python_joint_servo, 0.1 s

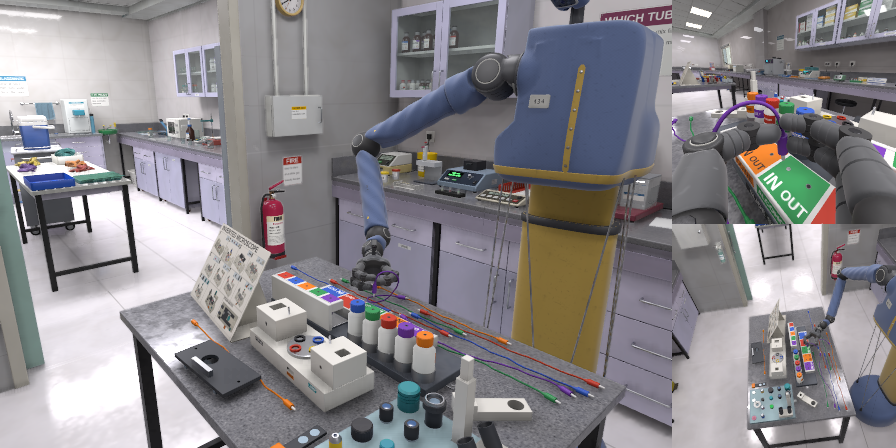R joints 16 65 -75 102 37 18 144, 648 -306 147, 78 63 -4, 63 -78 -3, 1, tips 0 -15 159, 15 4 160, -15 14 161. Torso joints 918. Base. Camera 1671 472 690, -71 -65 -27, -67 74 -1
arm.servo_j([0.284, 1.132, -1.307, 1.786, 0.651, 0.308, 2.518])
arm.gripper.move(0.001)
arm.move_thumb(0.000, -0.015, 0.159)
arm.move_index(0.015, 0.004, 0.160)
arm.move_middle(-0.015, 0.014, 0.161)
torso.move(0.918)
base.move(0.000, 0.000, 0.000)

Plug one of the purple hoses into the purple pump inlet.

arm.servo_j([0.301, 1.060, -1.322, 1.820, 0.664, 0.190, 2.455])
arm.gripper.move(0.000)
arm.move_thumb(0.000, -0.007, 0.155)
arm.move_index(0.015, -0.002, 0.157)
arm.move_middle(-0.015, 0.006, 0.157)
torso.move(0.917)
